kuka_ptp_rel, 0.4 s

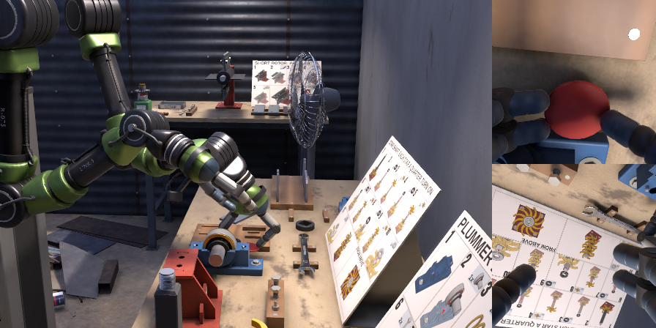R joints 9 -13 139 -16 -61 -117, 516 -272 992, 68 22 -70, -49 85 -21, 60, tips 0 -39 146, 12 39 147, -12 38 147. L joints -42 19 86 -27 -75 -137, 521 -116 827, 0 0 -100, 100 0 0, 34, tips 0 27 129, 12 -25 131, -12 -24 130. Torso joints 601. Base. Camera 590 -1284 1350, -6 96 -27, 100 6 0

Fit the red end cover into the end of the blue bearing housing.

R: GRIP(60.8)
L: PTP_REL {A1 0.01, A2 0.28, A3 0.75, A4 0.13, A5 -0.92, A6 -0.49}
L: GRIP(19.7)
